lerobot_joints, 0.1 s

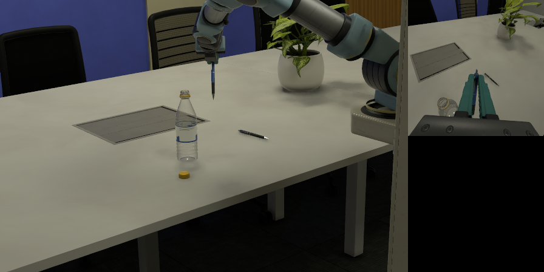R joints 18 55 -71 112 -7 13 -106, 222 -734 299, -55 -65 -53, -77 64 1, 9. Torso joints 673. Camera 1431 831 689, -57 -76 -30, -79 61 -3
{"j1.pos": 18.0, "j2.pos": 54.8, "j3.pos": -71.0, "j4.pos": 111.8, "j5.pos": -6.7, "j6.pos": 12.9, "j7.pos": -106.2, "grip.pos": 11, "t1.pos": 673.2}

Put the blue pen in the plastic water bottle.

{"j1.pos": 13.3, "j2.pos": 59.2, "j3.pos": -75.9, "j4.pos": 114.6, "j5.pos": -8.1, "j6.pos": 4.4, "j7.pos": -105.2, "grip.pos": 0, "t1.pos": 673.0}
